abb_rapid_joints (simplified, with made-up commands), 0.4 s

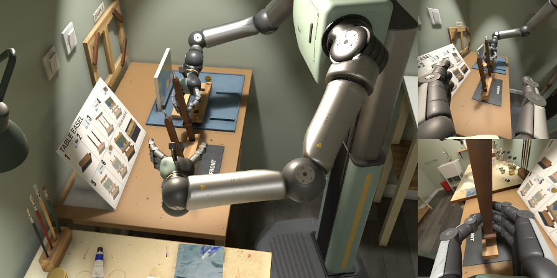R joints 7 42 -13 84 -66 23 110, 494 -189 208, 26 91 -31, 94 -32 -16, 14, tips 0 -17 144, 23 15 146, 0 15 146, -23 15 147. L joints 45 49 -46 70 -77 53 98, 535 188 356, -7 -99 -15, -100 7 -1, 126, tips 0 76 145, 23 -74 147, 0 -74 147, -23 -74 147. Torso joints 930. Base. Camera 540 1180 1249, -7 -75 -66, -99 12 -3
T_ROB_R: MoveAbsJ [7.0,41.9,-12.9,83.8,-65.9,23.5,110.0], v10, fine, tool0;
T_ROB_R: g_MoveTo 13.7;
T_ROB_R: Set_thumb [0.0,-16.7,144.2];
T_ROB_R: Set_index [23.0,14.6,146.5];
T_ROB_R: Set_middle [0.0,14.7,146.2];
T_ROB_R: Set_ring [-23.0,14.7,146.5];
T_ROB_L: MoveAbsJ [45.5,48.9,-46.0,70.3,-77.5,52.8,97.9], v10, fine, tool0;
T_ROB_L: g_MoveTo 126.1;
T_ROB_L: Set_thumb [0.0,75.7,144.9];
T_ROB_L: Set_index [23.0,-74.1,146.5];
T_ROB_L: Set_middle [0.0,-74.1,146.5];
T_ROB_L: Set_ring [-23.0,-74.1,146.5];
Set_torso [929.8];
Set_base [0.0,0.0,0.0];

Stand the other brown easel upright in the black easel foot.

T_ROB_R: MoveAbsJ [7.2,41.4,-13.9,82.1,-65.6,23.8,108.5], v30, fine, tool0;
T_ROB_R: g_MoveTo 0.0;
T_ROB_R: Set_thumb [0.0,11.2,129.3];
T_ROB_R: Set_index [23.0,-1.5,139.7];
T_ROB_R: Set_middle [0.0,-1.2,139.4];
T_ROB_R: Set_ring [-23.0,-3.1,138.7];
Set_base [0.0,-0.1,0.0];
